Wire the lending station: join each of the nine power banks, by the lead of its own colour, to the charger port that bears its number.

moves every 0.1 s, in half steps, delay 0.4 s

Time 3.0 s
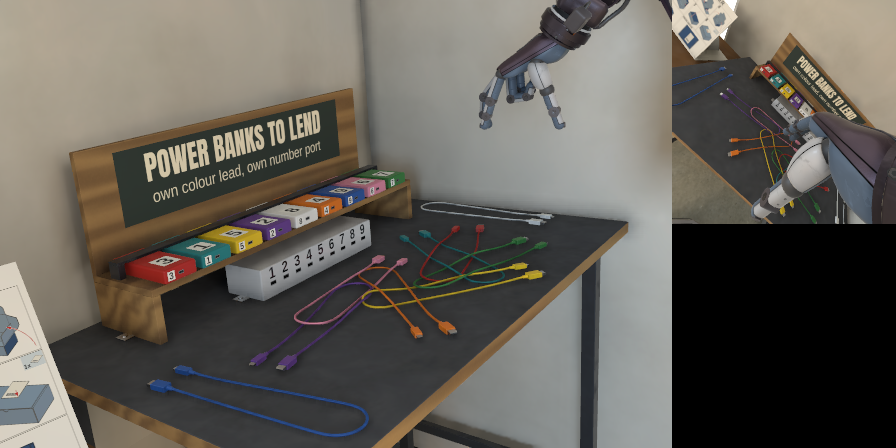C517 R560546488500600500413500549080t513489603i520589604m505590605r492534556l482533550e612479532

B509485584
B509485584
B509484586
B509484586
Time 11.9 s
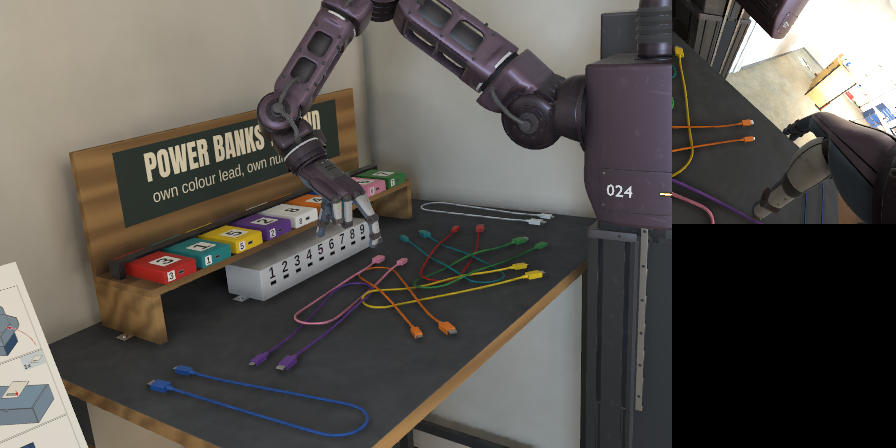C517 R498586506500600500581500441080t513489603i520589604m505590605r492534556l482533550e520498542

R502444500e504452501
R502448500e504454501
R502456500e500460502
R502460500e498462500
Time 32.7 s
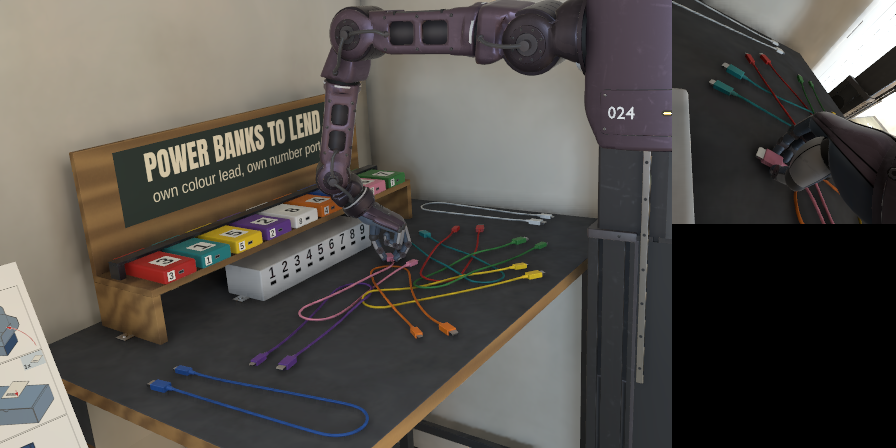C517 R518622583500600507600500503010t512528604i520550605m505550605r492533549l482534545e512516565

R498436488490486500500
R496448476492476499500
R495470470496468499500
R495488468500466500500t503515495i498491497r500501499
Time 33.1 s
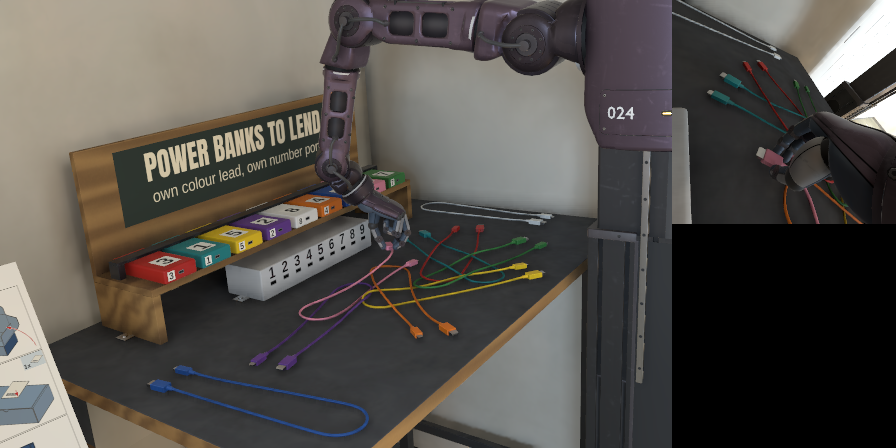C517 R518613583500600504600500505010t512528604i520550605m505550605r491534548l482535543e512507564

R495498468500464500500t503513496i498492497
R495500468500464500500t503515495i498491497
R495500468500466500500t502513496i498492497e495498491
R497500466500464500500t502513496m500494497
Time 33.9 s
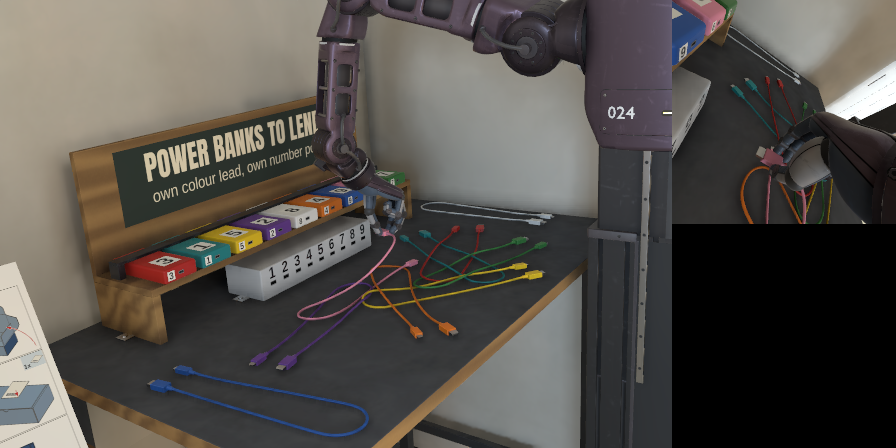C517 R515606571500600500586500551010t513527604i520551605m505550605r492536547l482535543e511497558

R498514472500468500500
R498526476500474500500
R500532486500484500500
R501530496
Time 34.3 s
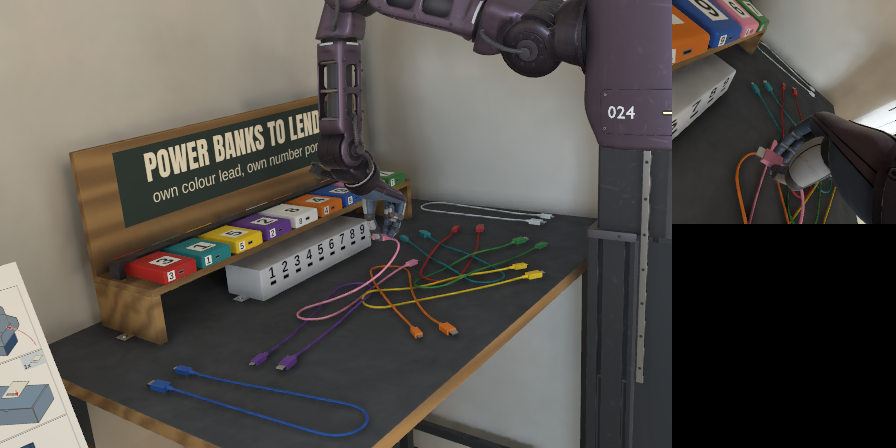C517 R514606565500600500570500571010t513527604i519550605m505550605r492536547l482535543e509497554

R502518500
R502506498
hold
hold
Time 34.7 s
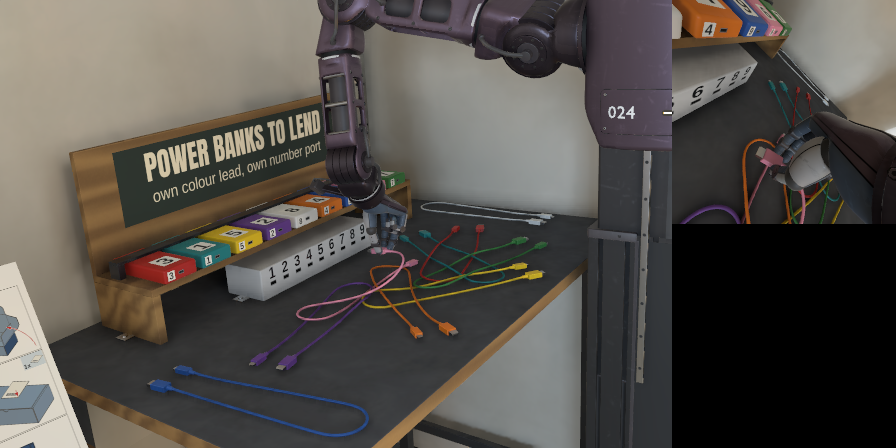C517 R513612562500600500560500580010t513527604i519550605m505550605r492536547l482535543e508504556

R489500510500506500500
R475502524502512500500
R460506541504520497500
R447508553506526497500
R447512551504522497500t502514495
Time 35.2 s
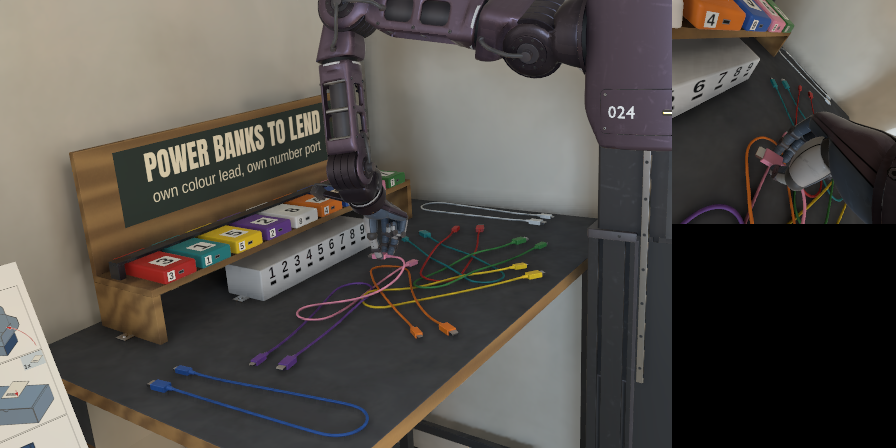C517 R513613562500600500561500579010t513527604i519550605m505550605r492536547l482535543e508505556

R455516537502512500500t502517494i499491497m500493497
R469512525502506500500t502519493i499489496m500492496
R480504517m500491496
R489500508t502516494i498490497m500492497
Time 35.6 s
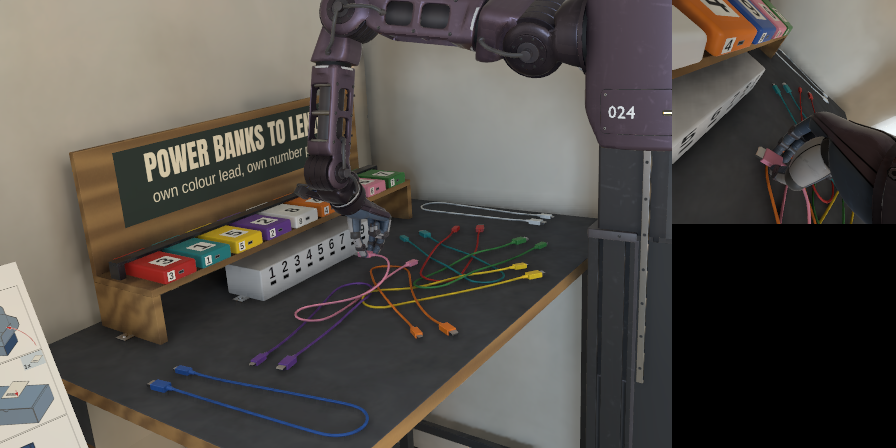C517 R504614572502600502572497569010t513527604i519550605m505550605r492536547l482535543e508510559

Rt502513496i498492498m500494498
hold
Ri498492497m499493497
Rt503513496
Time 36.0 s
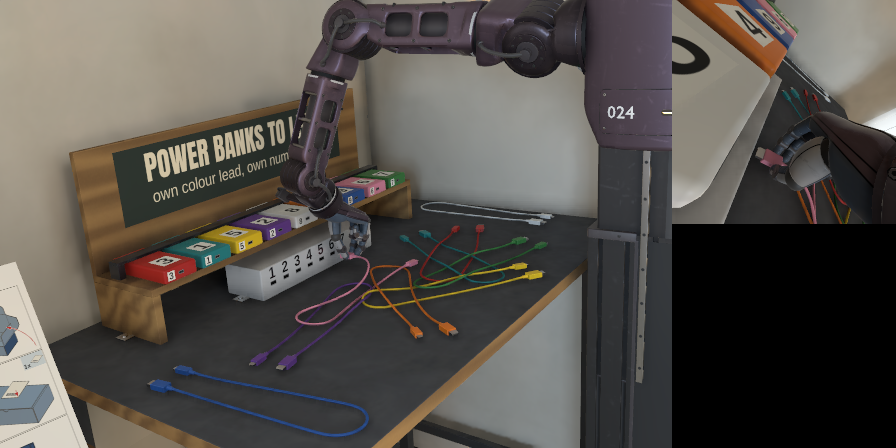C517 R497617577503600503575496566010t512528604i521550605m505551605r492536547l482535543e509514561

R498498502
R495498505
R493500505
R493500505
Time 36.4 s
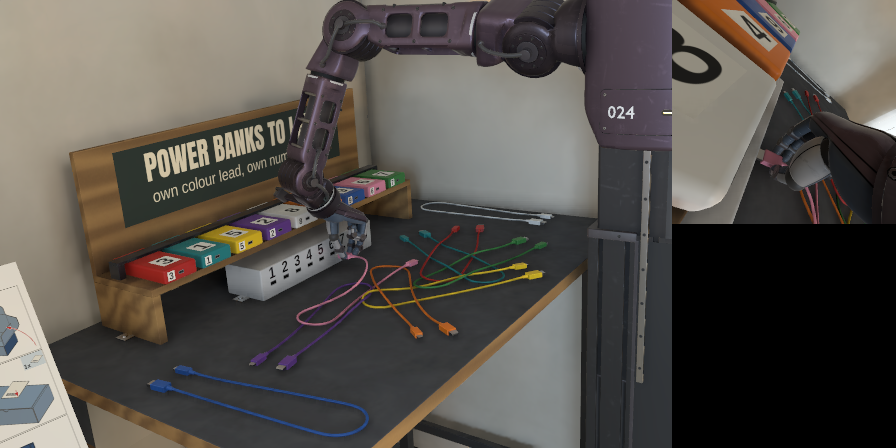C517 R497617577503600503575496566010t512528604i520550605m505551605r492536547l482535543e509514561

R494498503
R494498503
R496498501
Rt504514495i498491496
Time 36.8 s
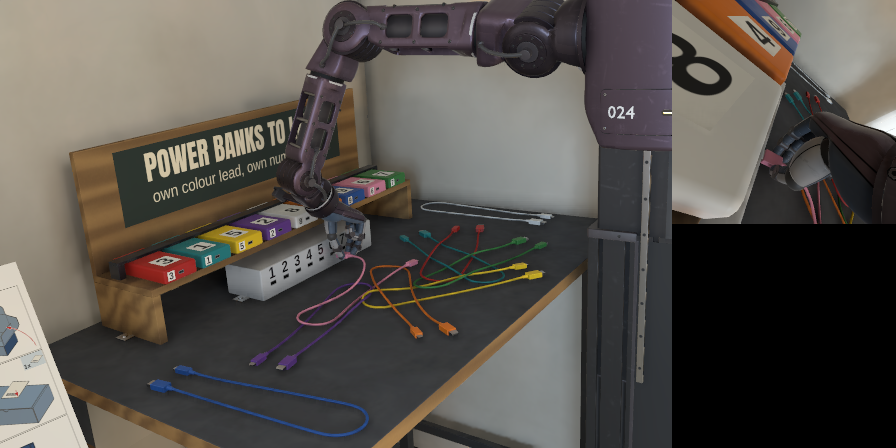C517 R496617578503600503575496566010t512527604i520550605m505550605r492536547l482535543e509515561

Rt504516494i498490496m500494497
Rt504518493i498489496m500493496
Rt505523490i498486495m500490495
R498498500502500500500t506532483i497481491m500485492
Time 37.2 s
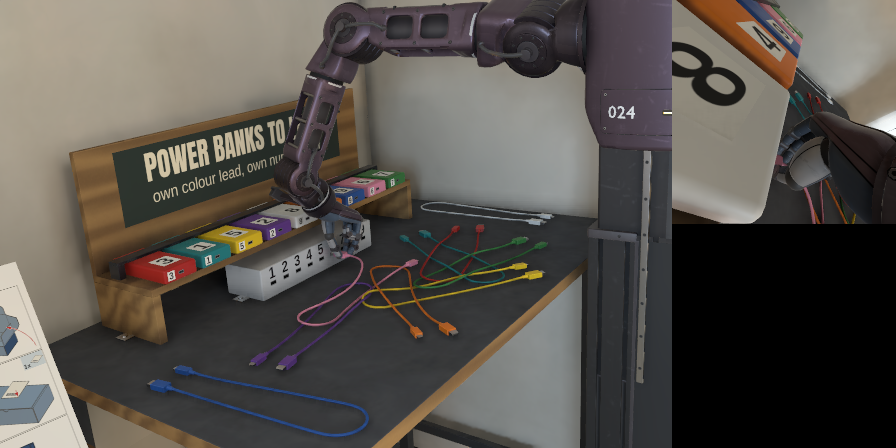C517 R495617579503600503575496566009t512528604i520550605m505549605r492536547l482535543e509516561

R496498501506500497500t507532482i497479490m500485492
R492500499507500495500t507533481i496477489m498483491
R488498500508498497500m497484492
R486498502m497485492
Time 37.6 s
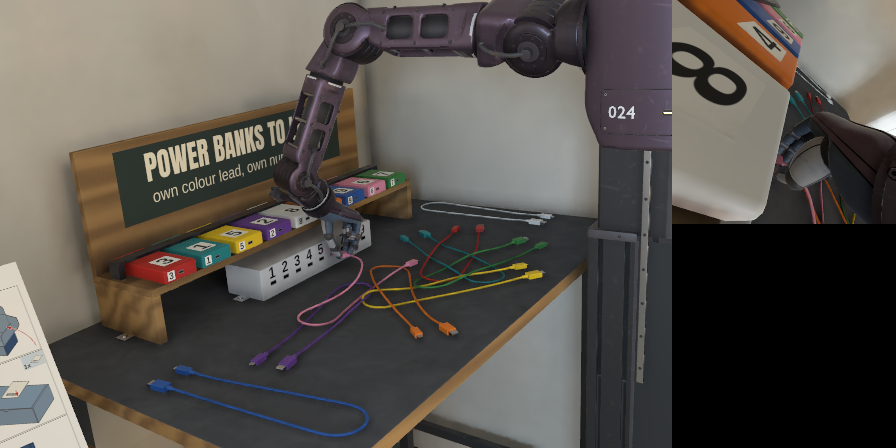C517 R495617579503600503575496566008t512529603i520551605m505549604r492536547l482535543e509516561

R486498502
R488498504
R488498504500500502500
R488500504
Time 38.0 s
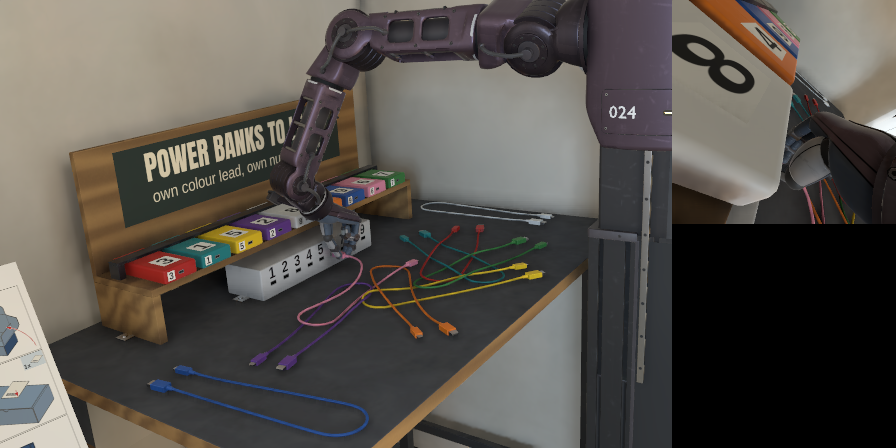C517 R494617578506600507575491566007t512530603i518551605m505547604r492536547l482535543e509519562

hold
hold
R490498503504498499500
R488498504506498497500t504532482
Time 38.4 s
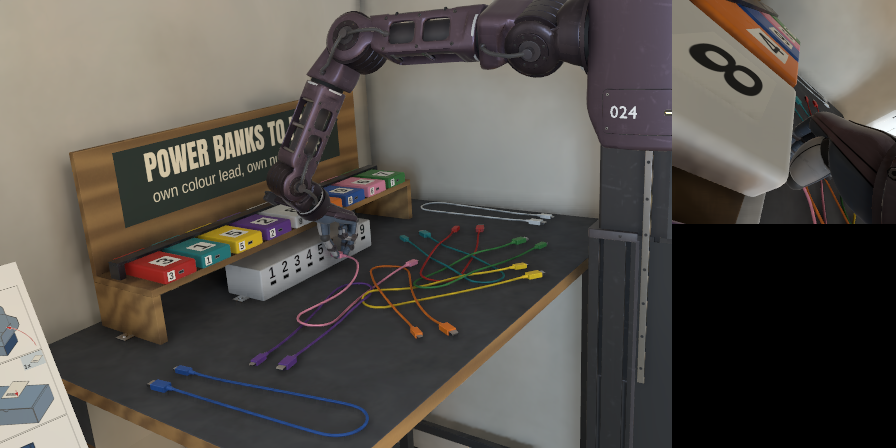C517 R493617579507600507575490566007t513530603i518552606m505547604r492536547l482535543e509520562

R486500504498500502500
R487498506493500509500
hold
R484498504502498502500
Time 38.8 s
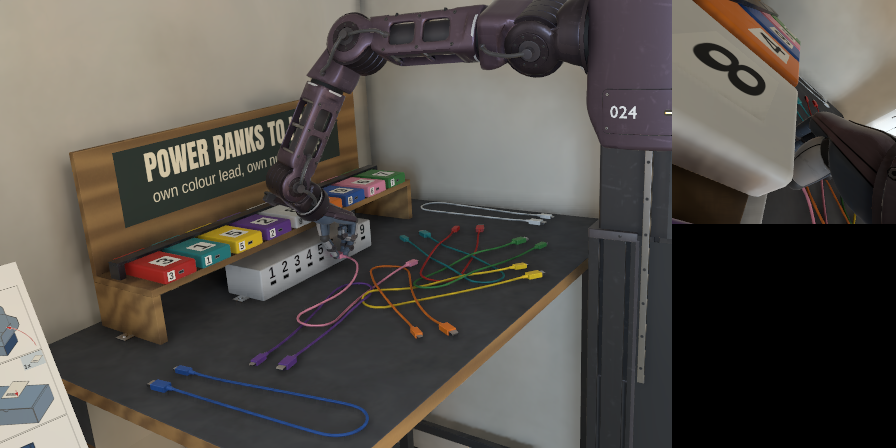C517 R493617579508599508574489566006t513530603i518552606m505547604r492536547l482535543e510522563

hold
Rt505533481i498477490m499484491
hold
hold
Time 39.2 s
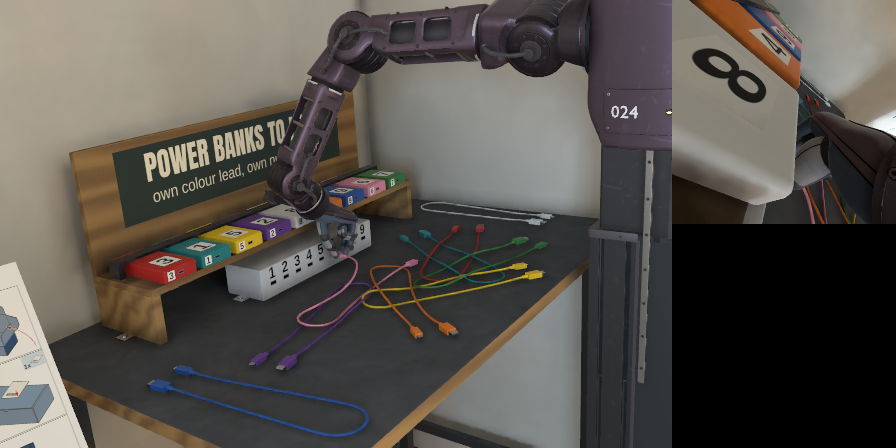C517 R493617579506600505575492566006t512531603i518552606m505548604r492536547l482535543e510520562

Rt506533481i495476490m499482491
hold
R488500504t505529485i495479491m499484492
R496500501t505527487i495480492m500485492
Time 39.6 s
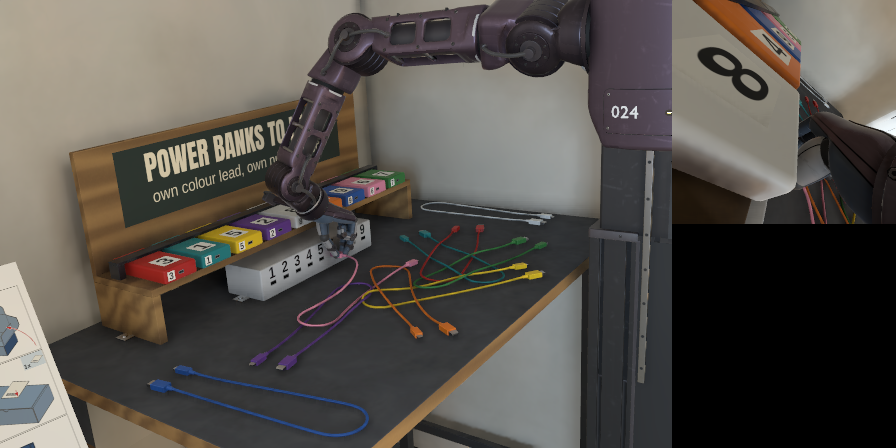C517 R493617579507600506575490566006t512531603i521552606m505548604r492536547l482535543e510521562

R500500500t505525488i496481492m500486493
R504500499t504523490i497482493m500487494
R506500499t504523490
Rt504522491i496484494m502489495
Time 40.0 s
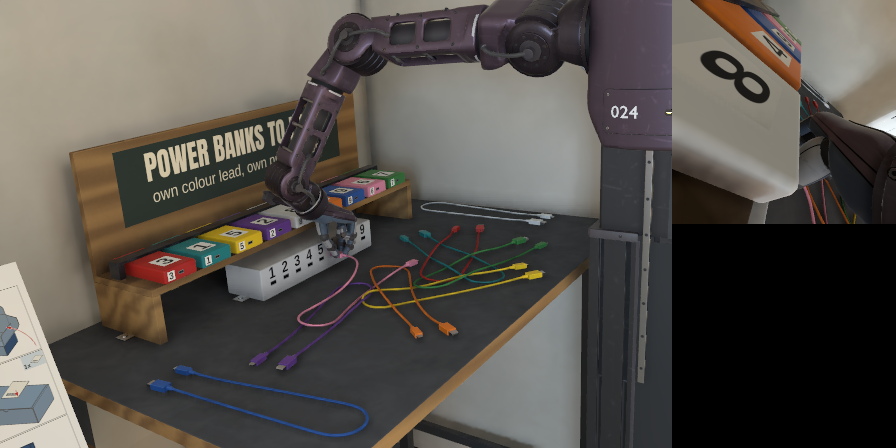C517 R493617579507600506575491566006t511531603i521552606m504548605r492536547l482535543e509520562

R504500497
Rt503519493i498486495m500492496
Rt502516495i498488496m500493497
Rt502513496i498490497m501495498r500500501
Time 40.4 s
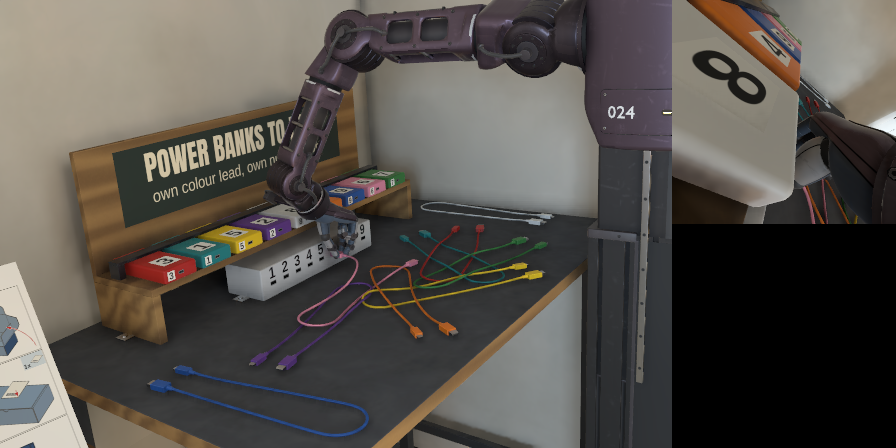C517 R493617579506600507575491566007t512529604i520551606m504547605r492536547l482535543e509519562

Rt501505498i499497498m501501499l501498502
Rt501497500i500503499m501508501r500499505l500499504
Rt500494500i500505499m500509501r500497505l500499504
Rt500494500i500505499m500510501r500499506l500499503
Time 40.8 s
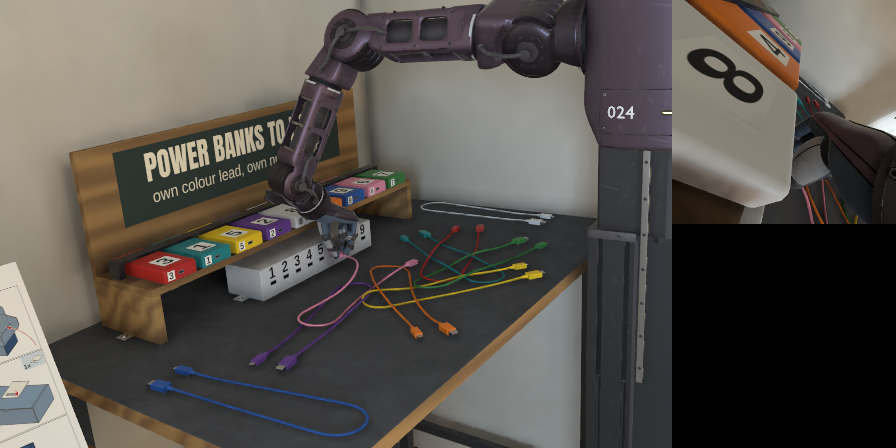C517 R494617579506600507575491566007t512528605i520551606m504547605r492536547l482535543e509518562

Rm500507500l500500501
Ri500501500m500502500r500501503l500500501
Rt500500501m500499500r500500502l500500501
R500498500t500501500
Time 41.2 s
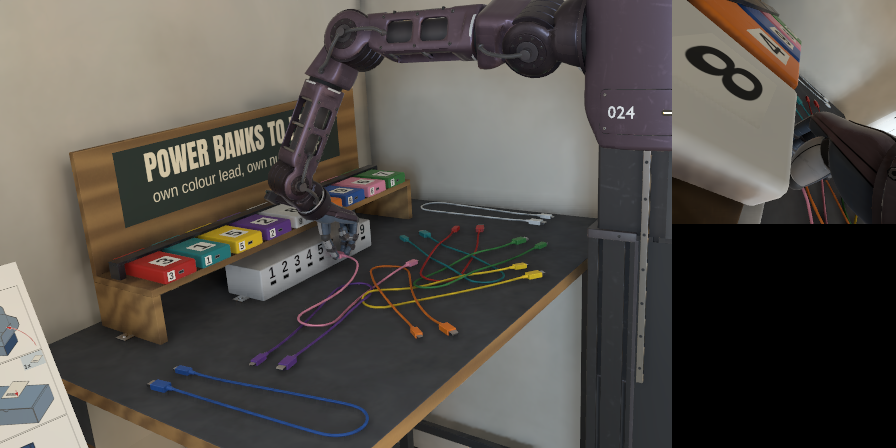C517 R494617579506600507575491566016t513525604i520554605m505554605r492534552l482533546e509519562

Rt500501500l500500501
R502498500498498502500l500500502
R506500497496492503500
R507500495495484505500
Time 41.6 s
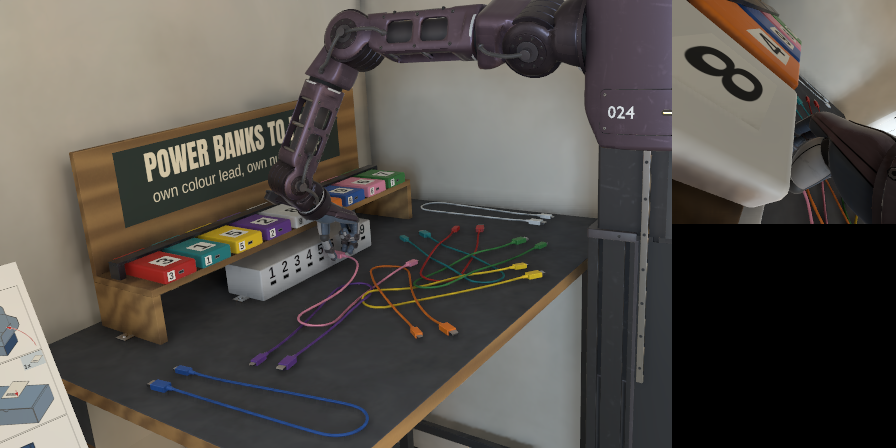C517 R493617579506600507575491566022t513522605i520556605m505557605r492534556l482533548e509519562

R507500495493478507500
R507500495493478505500
R508498497494482503500
R506498497496490503500
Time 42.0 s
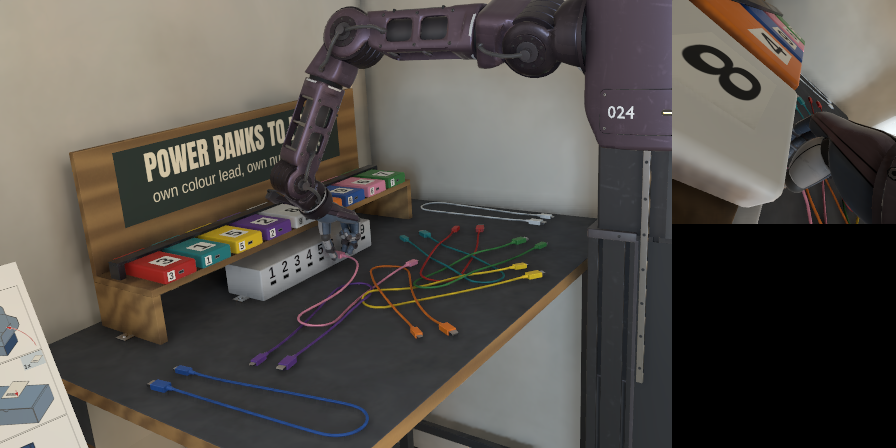C517 R494617579503600504571494571021t513523605i520556605m505556605r492534556l482533550e509516561

hold
hold
Rt500501500i500499500m500499500
Rt500505500i500495500m500495500
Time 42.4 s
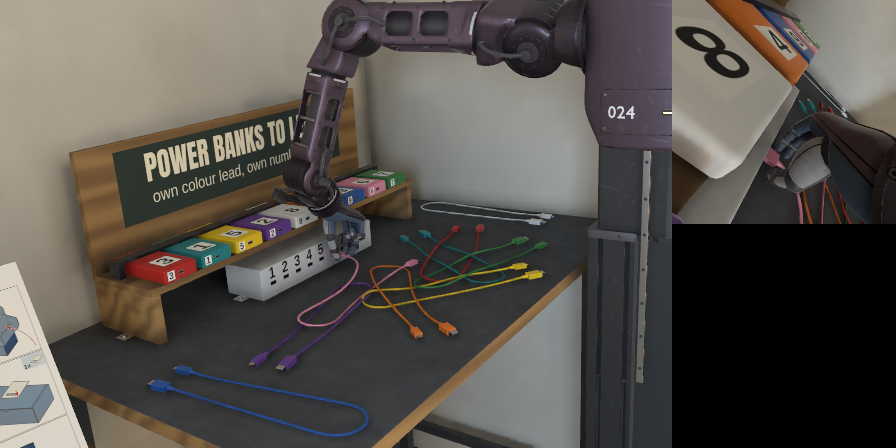C517 R495617578500600500561500579021t513523605i520556605m505556605r492534556l482533550e509512560

hold
Rt500505500i500495500m500495500
Ri500498500m500495500
Rt500500499i499500500m500495500
Rm500495500
Rm500495500
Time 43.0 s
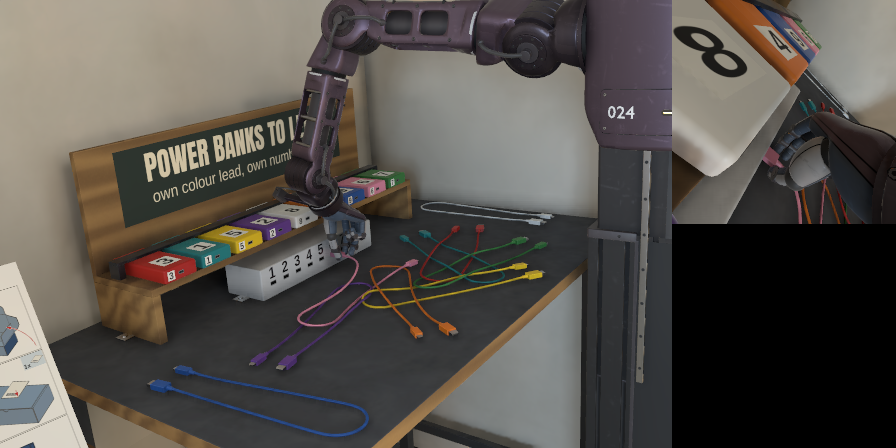C517 R495617578500600500561500579013t513526605i520553606m505552605r492534556l482533550e509512560

Rm500495500
Rt501509498i500494498m500496498r500500499
Rt502522493i499488496m499491494r500500497l501500498
Rt504532485i498482493m498486490
